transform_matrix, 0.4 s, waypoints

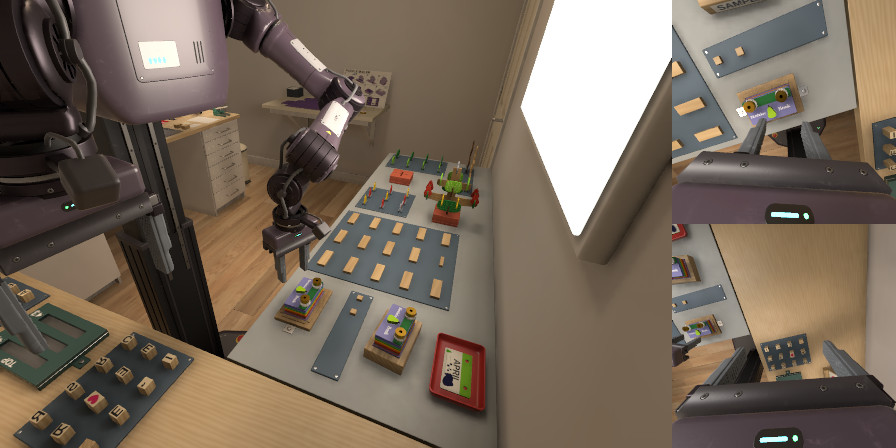R 398 -322 364, 0 0 -100, 0 -100 0, 110. L 350 26 126, 0 0 -100, -27 -96 0, 50. Base. Camera 702 -410 595, -42 74 -53, 86 51 3
right matrix: 1.000 0.000 -0.002 0.398 0.000 -1.000 0.002 -0.322 -0.002 -0.002 -1.000 0.364; gripper: 0.110
left matrix: 0.963 -0.269 0.001 0.350 -0.269 -0.963 0.000 0.026 0.001 -0.001 -1.000 0.126; gripper: 0.050
base: 0.000 0.000 0.000

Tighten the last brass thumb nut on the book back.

done
